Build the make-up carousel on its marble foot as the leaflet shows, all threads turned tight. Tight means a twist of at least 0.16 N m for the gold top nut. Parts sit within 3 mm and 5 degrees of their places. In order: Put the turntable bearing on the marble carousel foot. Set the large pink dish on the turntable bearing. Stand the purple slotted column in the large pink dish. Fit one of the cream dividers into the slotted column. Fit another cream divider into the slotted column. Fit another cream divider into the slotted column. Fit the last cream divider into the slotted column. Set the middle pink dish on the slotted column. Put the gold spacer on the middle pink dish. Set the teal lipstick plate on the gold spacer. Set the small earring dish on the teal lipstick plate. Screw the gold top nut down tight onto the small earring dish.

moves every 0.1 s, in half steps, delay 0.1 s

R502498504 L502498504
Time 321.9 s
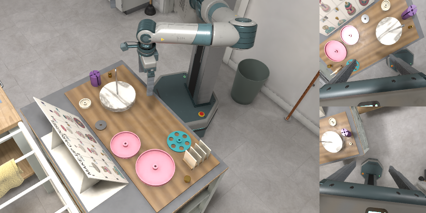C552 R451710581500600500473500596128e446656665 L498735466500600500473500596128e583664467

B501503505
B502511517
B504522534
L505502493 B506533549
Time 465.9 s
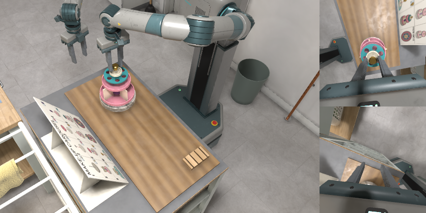C552 R414762527500600500560500580060e427686612 L464737489500600500418500443039e543657460

L503498501500504500479
L503498501500524500500
L503498501500550500500e494514497
L503498501500586500500
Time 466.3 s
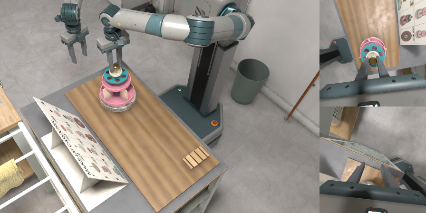C552 R414762527500600500560500580060e427686612 L464737489500600500416500445028e543658460

L503498501500612500500
L503498501500630500500e492536486
L503498501500636500500
L503498501500638500500
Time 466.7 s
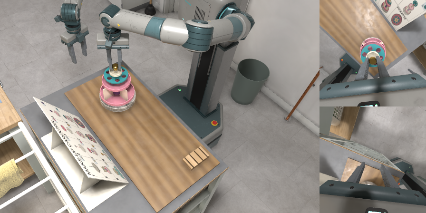C552 R414762527500600500560500580060e427686612 L464737489500600500400500502028e543662458

L503498501500640500500e492536489
L503498501500640500500
L503498501500640500500
L504498500500638500500e494532492
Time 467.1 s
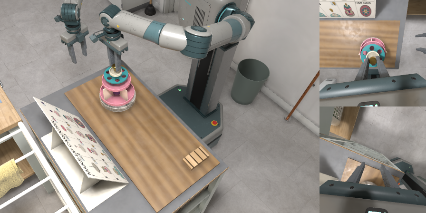C552 R414762527500600500560500580060e427686612 L464737489500600500434500575028e542667455

L504498500500638500500
L504498500500638500500e494526494
L504498500500640500500
L504498500500640500500
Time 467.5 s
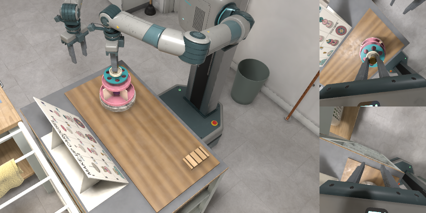C552 R414762527500600500560500580060e427686612 L464737489500600500511500599028e541672454

L504498500500640500500e494526497
L504498500500638500500
L504498500500638500500
L504498500500638500500e494526497
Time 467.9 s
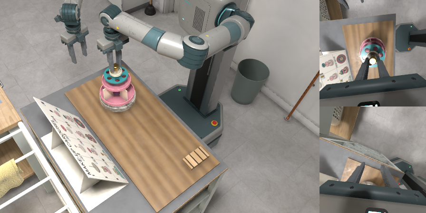C552 R414762527500600500560500580060e427686612 L464737489500600500581500558028e541676453

L504498498500640500500
L504498498500640500500e495520498
L504498498500640500500
L504498498500638500500e496516500
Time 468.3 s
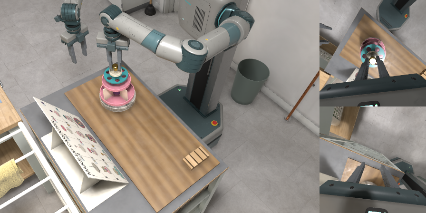C552 R414762527500600500560500580060e427686612 L464738489500600500598500479028e540680452

L504498498500638500500
L502498499500638500500
L502498499500640500500e494518501
L502498499500640500500
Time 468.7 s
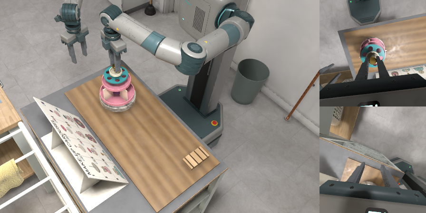C552 R414762527500600500560500580060e427686612 L464738489500600500551500414028e539683452

L502498499500632500500
L502498499500592500500
L503498501500548500500
hold
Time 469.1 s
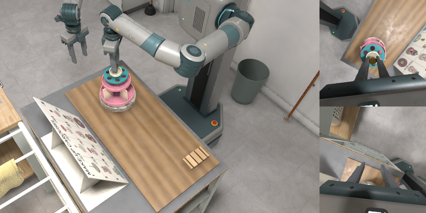C552 R415762527500600500560500580060e427686612 L464738489500600500477500403028e539686452

hold
hold
L503498501500478500512e499492503
L503498501500450500500
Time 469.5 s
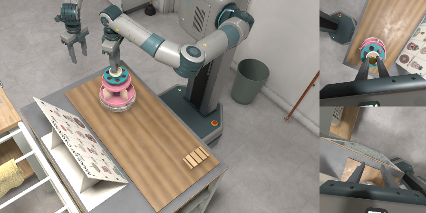C552 R414762527500600500560500580060e427686612 L464738489500600500471500404028e539686452

L503498501500412500500
L503498501500386500500
L503498501500368500500e501488502
L503498501500362500500
